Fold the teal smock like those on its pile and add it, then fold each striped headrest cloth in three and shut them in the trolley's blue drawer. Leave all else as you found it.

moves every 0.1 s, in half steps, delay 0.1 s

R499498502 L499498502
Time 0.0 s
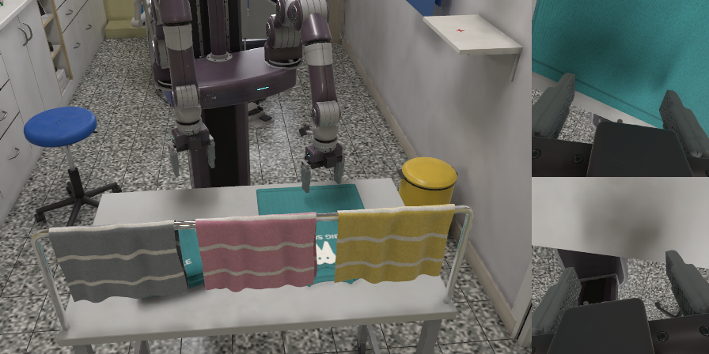C534 R446700555500600500409500459094e440576577 L538711551500600500409500459094e528601595

E500490
E501465
E501432
E502406
E502396
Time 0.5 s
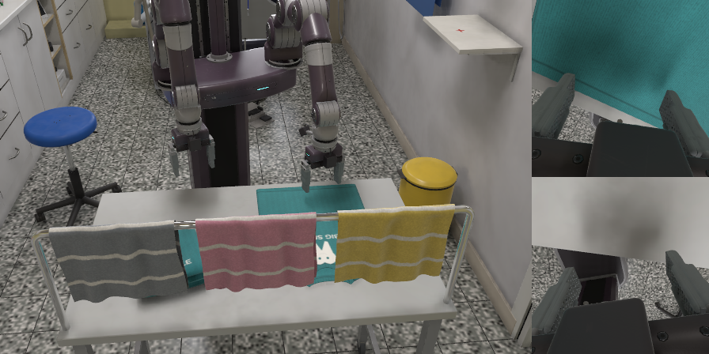C534 R446700555500600500409500459094e440576577 L538711551500600500409500459094e528601595

E502407
E502436
hold
hold
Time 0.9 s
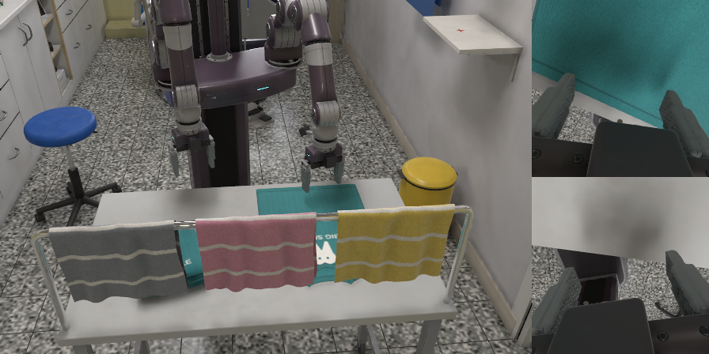C534 R446700555500600500409500459094e440576577 L538711551500600500409500459094e528601595

hold
hold
hold
hold
R501488485494502498500
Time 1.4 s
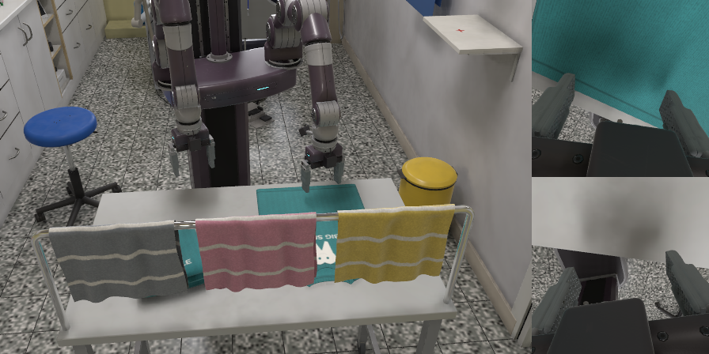C534 R446700554500600500409500459094e440576577 L538711551500600500409500459094e528601595

R500476468489504496500
R498470461487504496500
R498470461489504496500
R498472461489504496500
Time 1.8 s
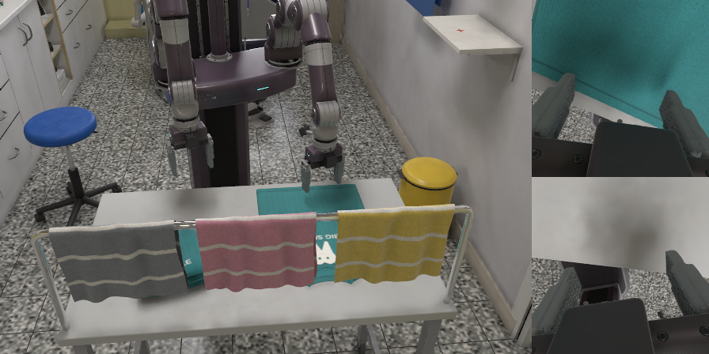C534 R446694546503600491407499462094e437573579 L538711552500600500409500459094e528601595

R498472461487504496500
R498470461487504496500
R498470461487504496500
R498472461489504496500
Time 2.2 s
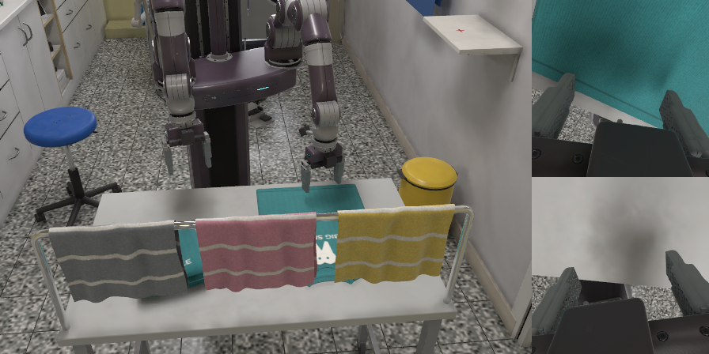C534 R445688538506598483407499464094e435570582 L538711551500600500409500459094e528601595

R498472461489504496500
R498470461487504496500
R498470461487504496500
R498470461487504496500
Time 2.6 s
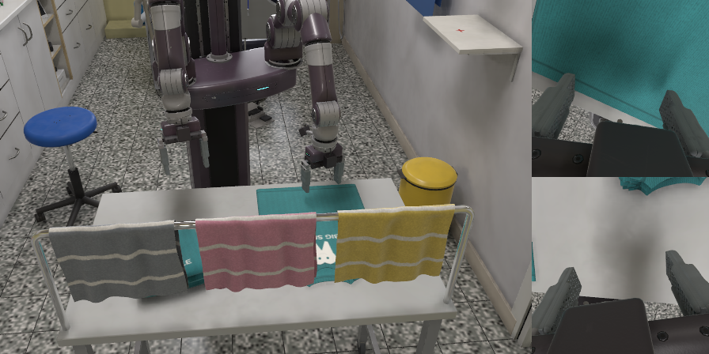C534 R445682529508596474405499467094e433569583 L538711551500600500409500459094e528601595

R498470461487504496500
R498470461487504496500
R498472463489504496500
R499482478492504497500
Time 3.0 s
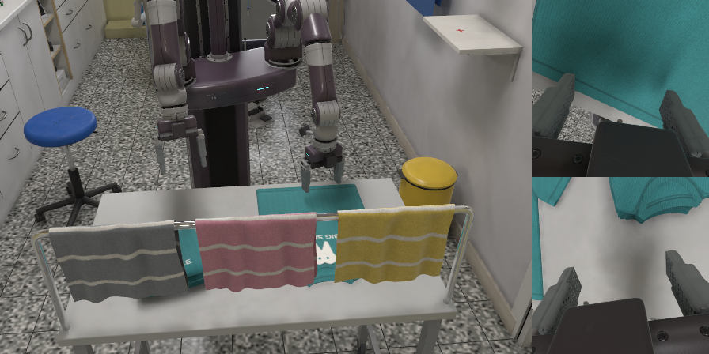C534 R445676521511593465405500470094e432568584 L538711551500600500409500459094e528601595

hold
hold
hold
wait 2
R501496504
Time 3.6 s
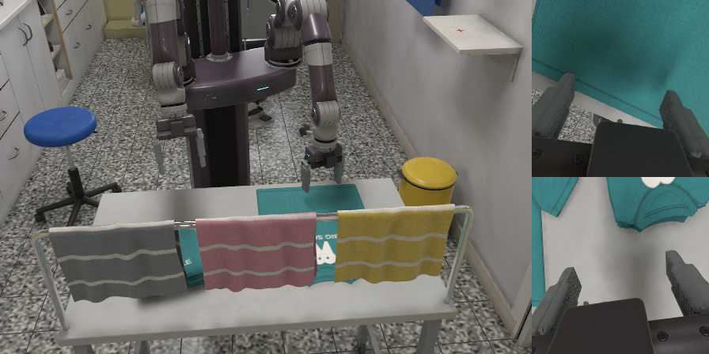C534 R445676520511593464404500471094e432568585 L538711551500600500409500459094e528601595

hold
hold
hold
B504499503
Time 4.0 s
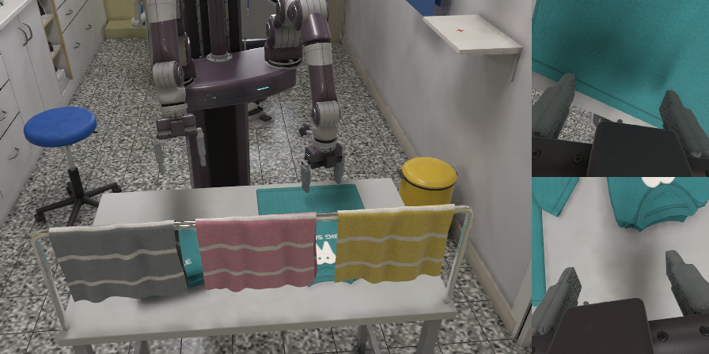C534 R445676520511593464404500471094e432568585 L538711551500600500409500459094e528601595

B514498512
B528497524
B541496534
B550495540
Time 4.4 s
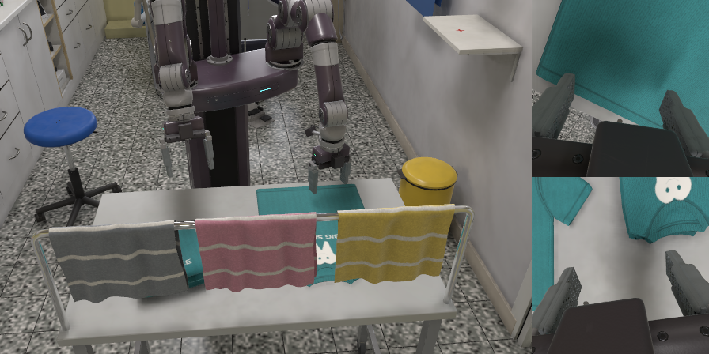C534 R459675507514593465407500464094e440568573 L550711545500600499412500452094e535601589

B552494542
B548495540
B539496533
B527497522
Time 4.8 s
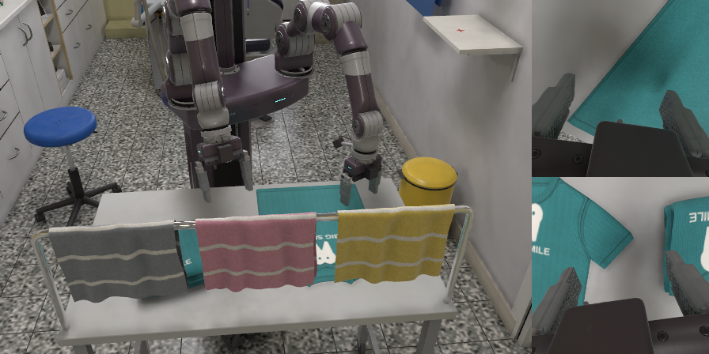C534 R481676489517593467411500455094e456568552 L567712537500600500417500444094e549600578

B512498510
hold
hold
hold
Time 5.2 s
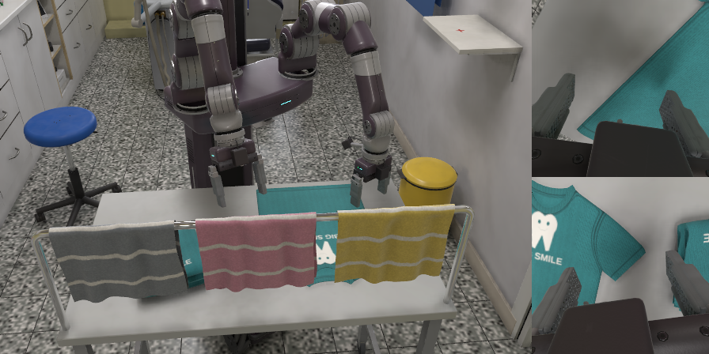C534 R484675488518593467412500453094e459568549 L569711537500600499418500442094e551600577

hold
hold
hold
hold
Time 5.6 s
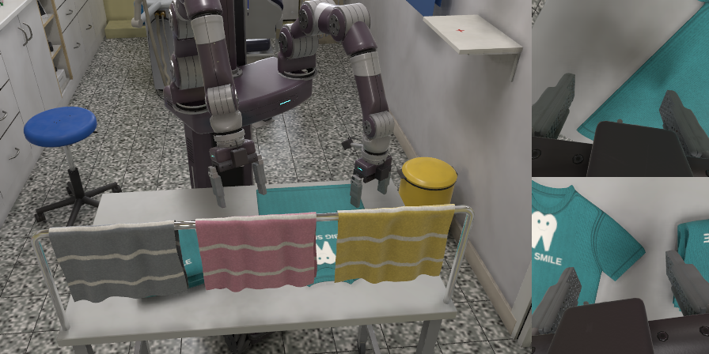C534 R484676487517593467412500453094e459568548 L570712536500600500418500442094e551601577

hold
hold
E498502
E487517
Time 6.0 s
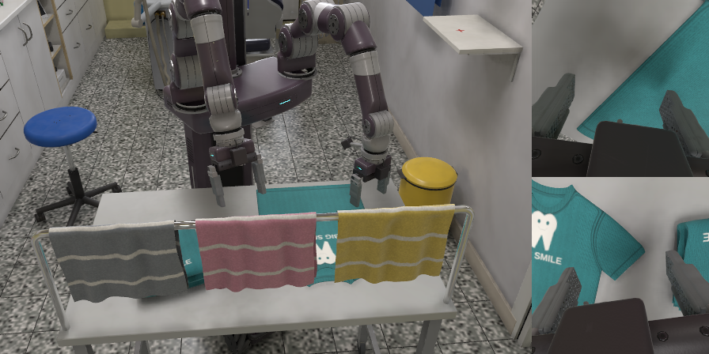C534 R484676487518593467412500453094e459568548 L569711536500600500418500442094e551601577

E470542
E456563
E454565
E467547
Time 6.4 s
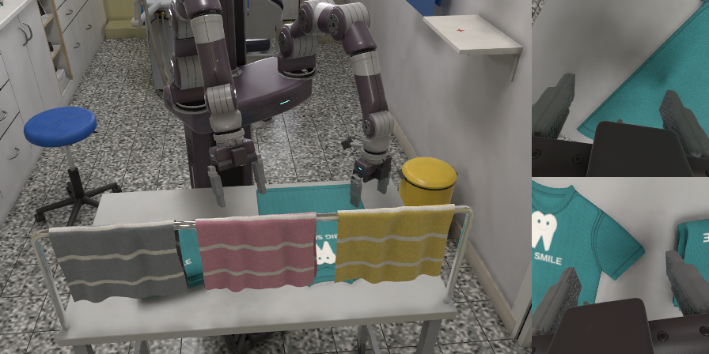C534 R484676487518593467412500453094e459568548 L569711536500600500418500442094e551601577

hold
hold
hold
hold
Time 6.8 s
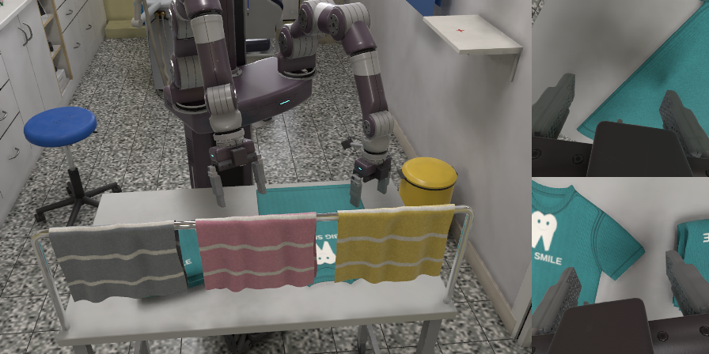C534 R484676487518593467412500453094e459568548 L569711536500600500418500442094e551601577

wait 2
R518514489498504499496 L467494513498506499496
R537530476498510499492 L436488524496512499492
R543536470496512499500 L424488526496514499500
R543536472496510499496 L425490525498514499496
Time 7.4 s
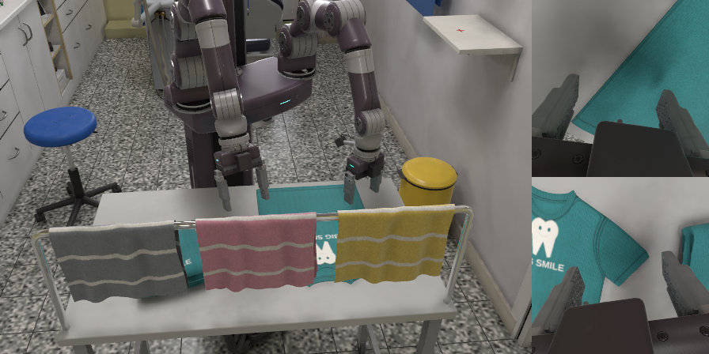C534 R489680484516592465410500457086e464572543 L561710539501600498415500447086e545595578

R542534473496510499500 L428492523496516499500
R539534475496512499496 L430492524496516499496
R537534476496512499500 L431492524497516501500
R536534480496510499496 L435494521497514501496
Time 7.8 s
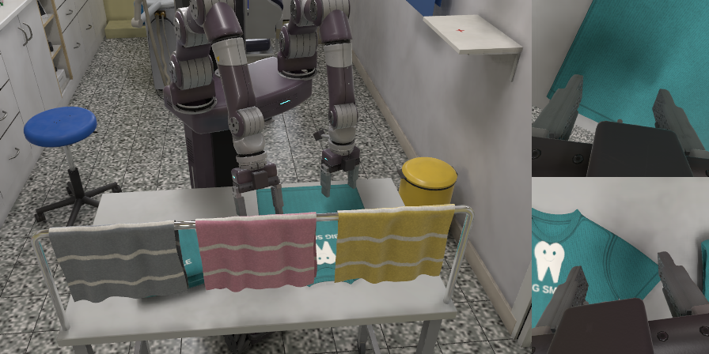C534 R498689477513592462406499466078e471581537 L544708544502600495409499458078e535591580

R533532481496510499500 L439496521496514499500
R529530482496512499496 L441496519496514499496
R526530483496512499500 L443498520497516501500
R526530485496510499496 L446498519497516501496
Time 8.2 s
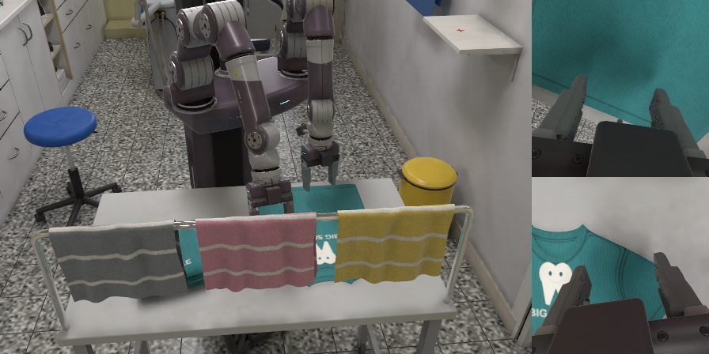C534 R504695473510591460404499473070e476590535 L533708547502600493406500466070e527588581

R523530488496510499500 L449498515496514499500
R522530490496510499500 L452498514496514499500
R519530493496510499500 L454500513496512501500
R516528495496508499495 L456504513497512501495
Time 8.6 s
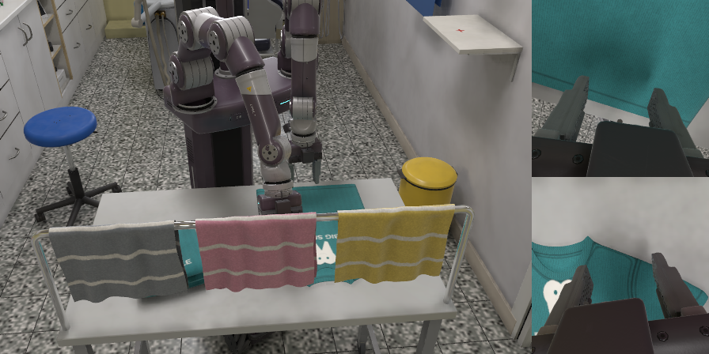C534 R509703470507590457402499481066e480599534 L521708550502599489403500478066e520587583

R514528494496508499500 L458510514498510499500
R514528494496508499500 L460514513498510499500
R512526495496506499500 L463518511498510499500
R511526499498506499495 L465520512497510501495
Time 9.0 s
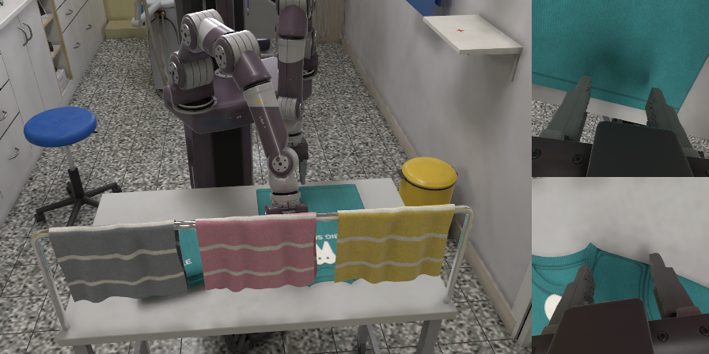C534 R512710469505589455401499487061e482606534 L512711552502599488401500485061e514590584

R509524499498508499500 L469522511497510501500
R506522500498508499500 L474522511498510499500
R504512501 L483512507498506499500
R501502503
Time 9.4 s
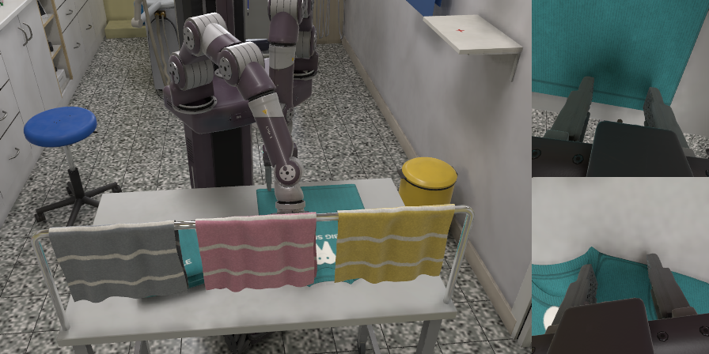C534 R514714468503589454400499492056e484612533 L507715553502599487400501491056e510594585

hold
hold
L499500502
hold
R499502502 L499504504
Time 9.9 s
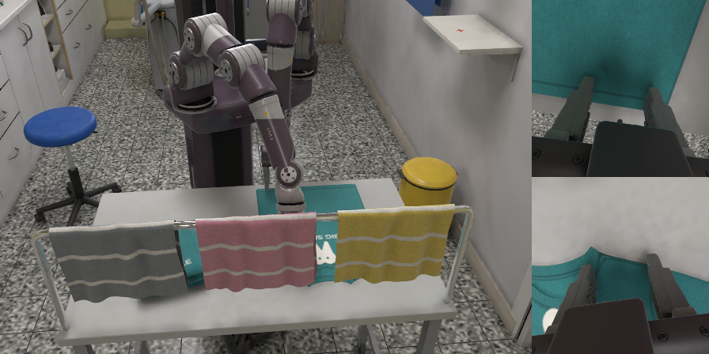C534 R514714468504589454400500492056e484612533 L506715553501599486400500491056e510594585

R499512504 L501514504
R499518504 L501518504
R499516502 L501516504
R499512502 L501512504
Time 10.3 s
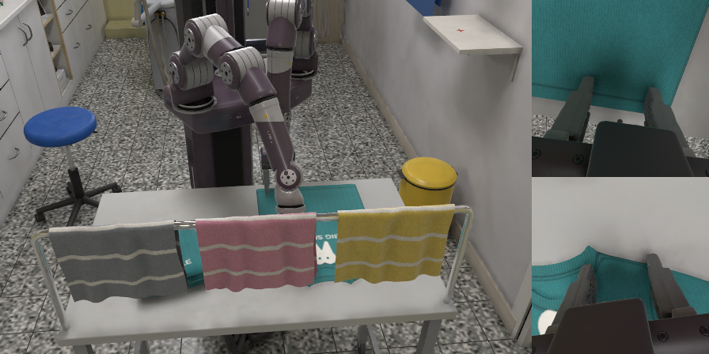C534 R513717468503589454400499492056e484615533 L506719554501599487400500491056e510597584

R499508502 L499508504
R499506502 L499506504
L501508503
R499506504500500500500
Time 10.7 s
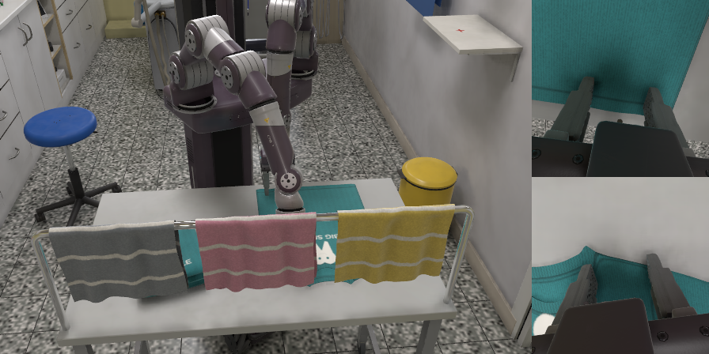C534 R513719468504588453400500492056e484616533 L506720554501599486400500492056e510598584

hold
hold
R499504502 L501506503
R499504502500500500492 L501504503500500500492
hold
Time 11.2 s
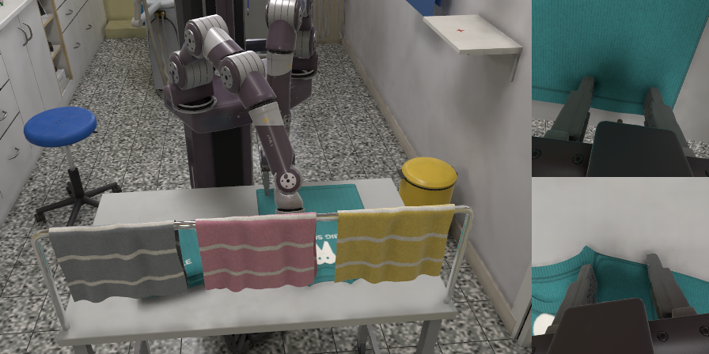C534 R513719468504588453400500492056e484616533 L506720554501599486400500492056e510597584

hold
hold
hold
hold
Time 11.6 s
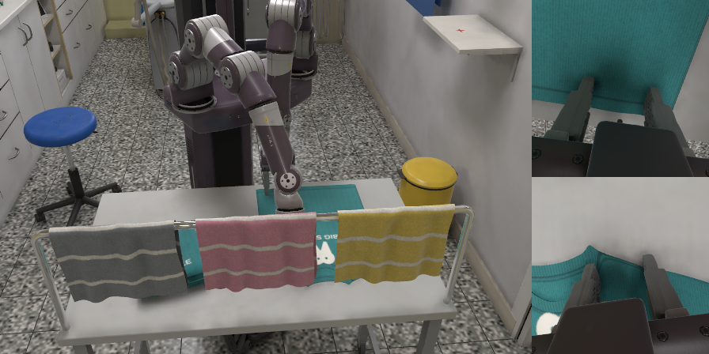C534 R513719468504588453400500492048e484616533 L506720554501599486400500492048e510597584

hold
hold
R499504504502500501493 L501504503500500500493
hold
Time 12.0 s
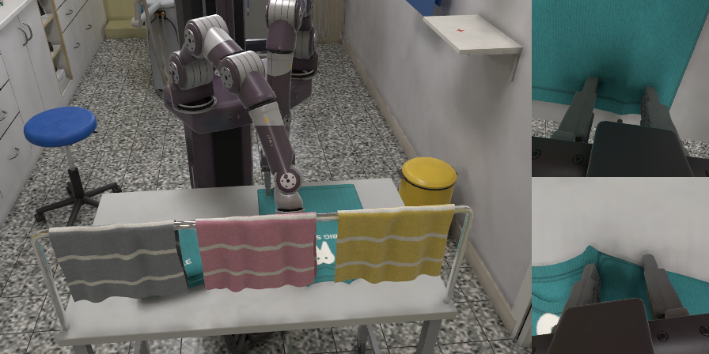C534 R514719468504588453400500492041e484616533 L506720554501599486400500492042e510597584

hold
hold
R499504502500500500493 L501504503500500500492
hold
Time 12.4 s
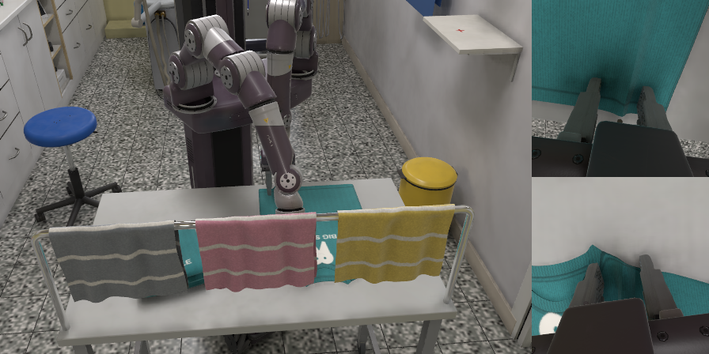C534 R514719468504588453400501492035e484616533 L506720554501599486400500492034e510597584

hold
R499504502499500502492 L501504503500500500493
hold
hold
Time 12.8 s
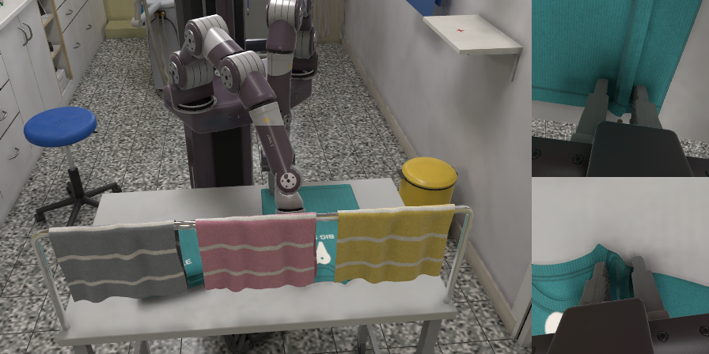C534 R514719468504588453400500492027e484616533 L506720554501599486400500492027e510597584

R497504501500500500494 L499504502500500500493
hold
hold
hold
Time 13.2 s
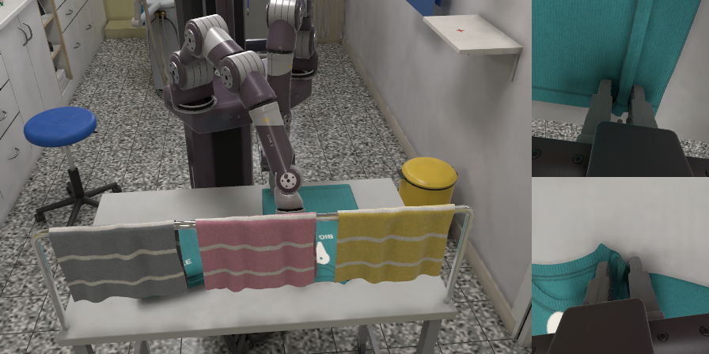C534 R514719468504588453400500492021e484616533 L506720554501599486400500492021e510597584

R499504504502500501492 L501504503500500500492
hold
hold
hold
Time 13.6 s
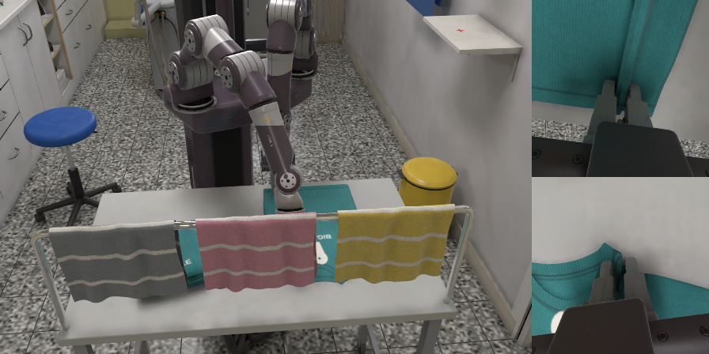C534 R514719468504588453400500492013e484616533 L506720554501599486400500492014e510597584

R497504501500500500493 L501504503500500500493
R497504501500500500493 L501504503500500500493
hold
R499504502
hold
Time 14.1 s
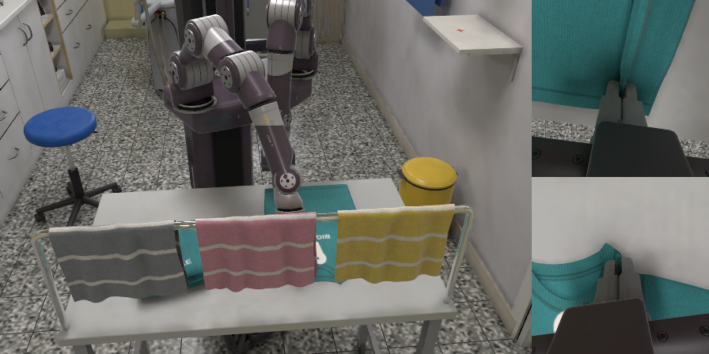C534 R514719468504588453400501492005e484616533 L506719554501599486400500492006e510597584

L499504502500500500490
hold
hold
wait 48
R497490501 L501492504499500502500
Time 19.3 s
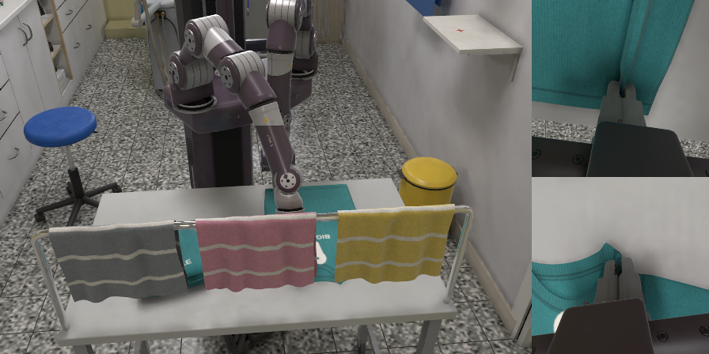C534 R514719468504588453400501492005e484616533 L506719554501599486400500492004e510597584

R497476501 L499478504501500504500
R497464501 L496466501500500506500
R495462503 L495464503500500506500
R496460501 L495462503500500506500
